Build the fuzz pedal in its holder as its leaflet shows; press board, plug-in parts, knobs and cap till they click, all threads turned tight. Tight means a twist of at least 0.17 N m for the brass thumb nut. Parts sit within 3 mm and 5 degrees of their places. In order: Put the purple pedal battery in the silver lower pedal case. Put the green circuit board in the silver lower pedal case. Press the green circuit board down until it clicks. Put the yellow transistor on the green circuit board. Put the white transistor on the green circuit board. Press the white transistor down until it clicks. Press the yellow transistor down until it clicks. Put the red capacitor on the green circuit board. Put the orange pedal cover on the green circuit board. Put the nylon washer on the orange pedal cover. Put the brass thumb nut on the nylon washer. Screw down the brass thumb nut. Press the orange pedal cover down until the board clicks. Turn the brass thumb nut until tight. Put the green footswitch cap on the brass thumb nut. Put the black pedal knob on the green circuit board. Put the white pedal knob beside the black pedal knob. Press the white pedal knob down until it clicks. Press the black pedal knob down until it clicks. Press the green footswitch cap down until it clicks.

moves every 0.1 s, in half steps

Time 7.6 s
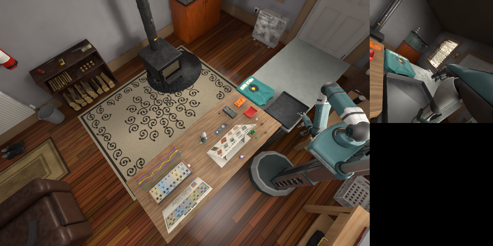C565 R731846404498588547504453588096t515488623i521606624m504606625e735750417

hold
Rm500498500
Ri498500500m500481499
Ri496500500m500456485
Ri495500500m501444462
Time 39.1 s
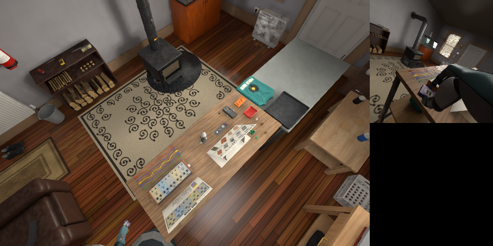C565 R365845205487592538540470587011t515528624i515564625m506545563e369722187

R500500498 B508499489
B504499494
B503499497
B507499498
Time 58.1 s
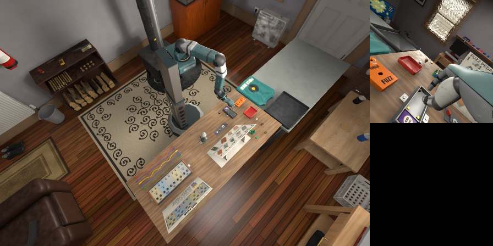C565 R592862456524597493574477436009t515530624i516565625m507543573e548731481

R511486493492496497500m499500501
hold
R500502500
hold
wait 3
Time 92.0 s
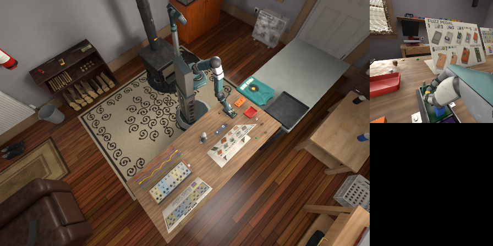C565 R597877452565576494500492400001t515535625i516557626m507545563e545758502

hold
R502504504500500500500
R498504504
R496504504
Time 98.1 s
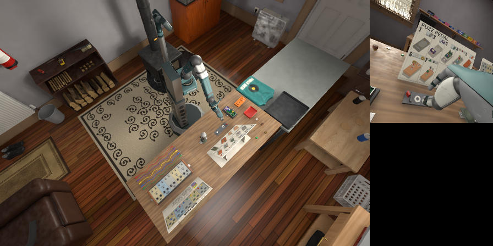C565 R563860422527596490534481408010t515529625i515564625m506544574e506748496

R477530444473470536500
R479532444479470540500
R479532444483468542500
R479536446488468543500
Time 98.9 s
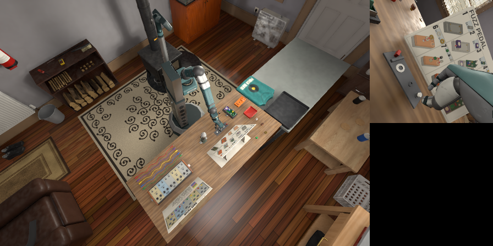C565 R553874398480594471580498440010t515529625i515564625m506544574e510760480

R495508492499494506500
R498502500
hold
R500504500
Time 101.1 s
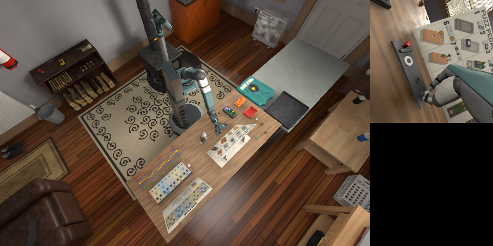C565 R554883397482592464581494442001t515535625i516558625m506544574e513765476

R500500500t501510497i501493498
R500490500m500500497
R502478504t501508498m500500497
R516472523498496500500m500500497
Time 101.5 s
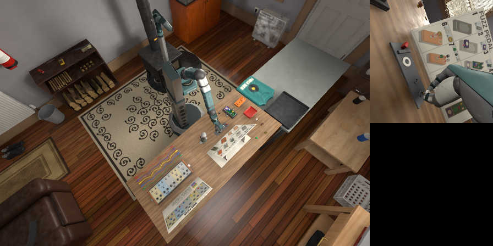C565 R554880398482592464582494442000t515537624i516559626m506544570e512763477

R534472543498490498500
R547472560498486498500m500500497
R554468570498484498500
R559470575498482498500
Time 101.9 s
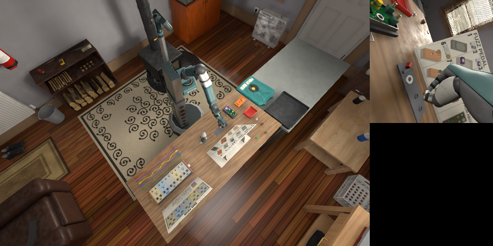C565 R563873409487591461586491451000t515537624i516559626m506544567e513757485

R561476579500482498500m500500497
R563480581500482498500
R563480581500480500500
R563484581502480502500m500501498
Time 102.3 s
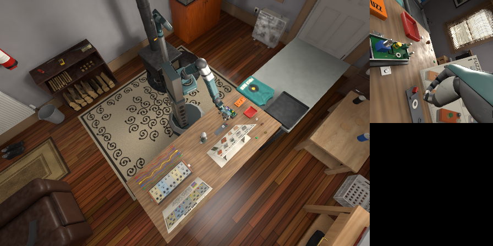C565 R576867426493591458593490463000t515537624i516559626m506545565e516752495

R563488579502480502500
R561494575502482500500
R556498569502484500500
R545502556502486502500
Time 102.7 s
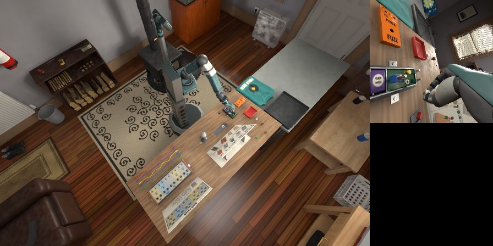C565 R588865442498591459597492476001t515537624i516559626m506546563e518750502

R534504543502490502500
R520504526502494500500
hold
hold
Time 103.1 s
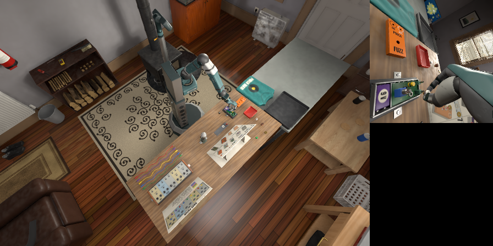C565 R593866448499592460598492481001t515537624i516559626m506546563e520750504

hold
R504506500
R506512497502502500500
R504528498
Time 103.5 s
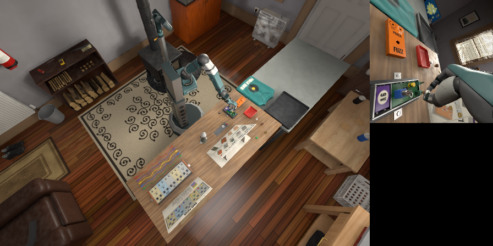C565 R594867447499592460598492481001t515537624i516559626m506546563e521751503

R500542498
R500548500
R500544500
R500528502
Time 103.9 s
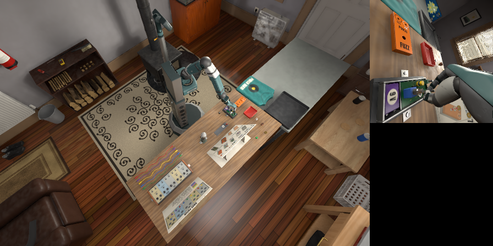C565 R594876447499592461598493480001t515537624i516559626m506546563e526756499

R500512500
hold
R500502500
hold
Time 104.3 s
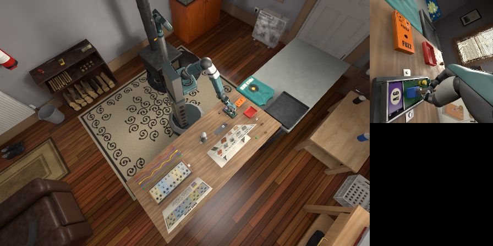C565 R594877447499592461598492480001t515537624i516559626m506546563e526757499

R500502500500500502500
R498502500
R498502502
hold
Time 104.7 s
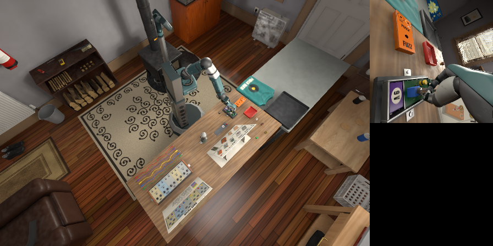C565 R593877448499592461598493481001t515537624i516559626m506546563e526756499

R500504500t501507498i501491497
R500504498
hold
R502502500
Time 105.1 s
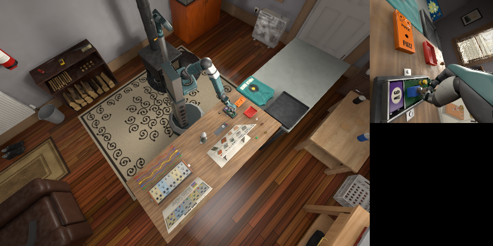C565 R593877447499592461598493480001t516536624i516558625m506546563e526757499

hold
R500504502
hold
R498504502
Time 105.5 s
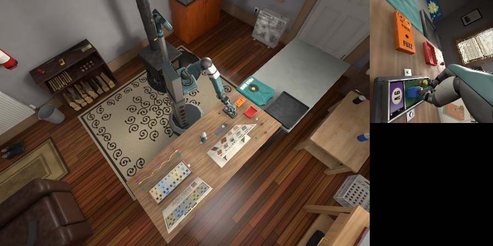C565 R593877448499592461598493481001t515536624i516558625m506546563e527757499

R498504500
R500504498
R502502498
hold
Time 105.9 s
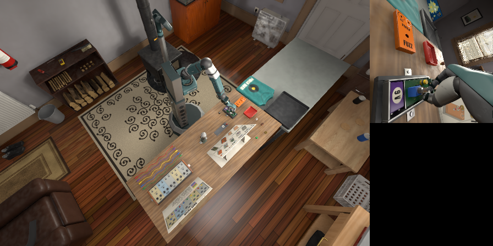C565 R593878447498592461598493480001t516536624i516558625m506546563e527757499

R502502500
R502504502
R500506502
R500506500
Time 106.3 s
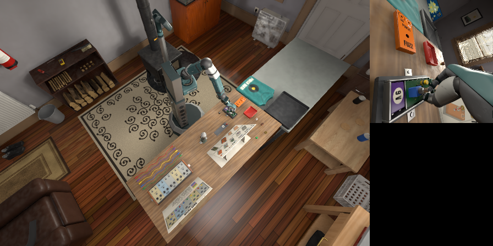C565 R593878447499592461598493481001t515536624i516558625m506546563e527757499

R500506500
R500504500
hold
hold
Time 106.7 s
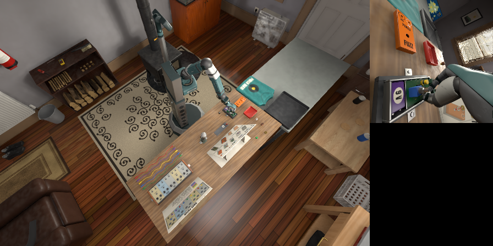C565 R593878447499592461598493481001t515536624i516558625m506546563e527757498

Rt501504499i501496499
Rt500501500i500500501
Rt500498500i500502500
Rt500496500i499503499
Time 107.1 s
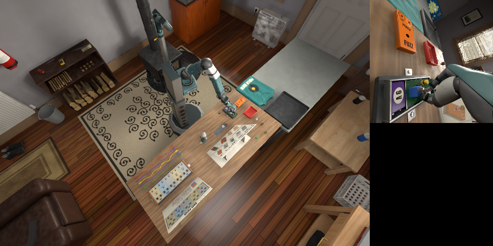C565 R593878447499592461598493481003t515535624i516560626m506546563e527757498

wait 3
Rt500497500
hold
hold
Rt500497501
hold
hold
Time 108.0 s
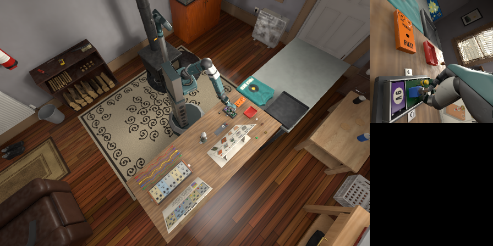C565 R593878447499592461598493481006t515533624i515562625m506546563e527757498

R500488500
R500472500t500497501
R500462500t500499500m500500502
R500464500t500501500m500500503
